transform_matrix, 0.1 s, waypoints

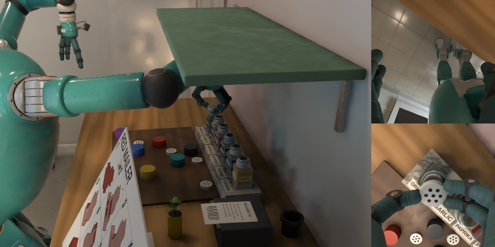R 578 -319 122, 27 10 -96, 32 -95 -1, 25, tips 0 -22 129, 12 20 131, -12 19 131. L 321 196 219, 0 0 -100, 0 -100 0, 126, tips 0 75 145, 12 -74 147, -12 -74 147. Base. Camera -258 -1277 617, 55 73 -40, 80 -60 0
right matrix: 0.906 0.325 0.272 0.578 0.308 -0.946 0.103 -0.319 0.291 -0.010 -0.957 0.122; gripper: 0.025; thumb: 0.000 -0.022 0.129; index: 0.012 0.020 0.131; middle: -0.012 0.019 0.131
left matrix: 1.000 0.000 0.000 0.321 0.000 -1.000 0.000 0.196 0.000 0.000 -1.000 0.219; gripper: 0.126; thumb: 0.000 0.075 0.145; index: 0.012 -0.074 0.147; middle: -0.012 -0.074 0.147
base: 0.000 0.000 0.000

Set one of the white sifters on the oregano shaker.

right matrix: 0.938 0.323 0.123 0.587 0.318 -0.946 0.056 -0.316 0.135 -0.013 -0.991 0.118; gripper: 0.009; thumb: 0.000 -0.011 0.125; index: 0.012 0.008 0.125; middle: -0.012 0.008 0.126
left matrix: 1.000 0.000 0.000 0.321 0.000 -1.000 0.000 0.195 0.000 0.000 -1.000 0.219
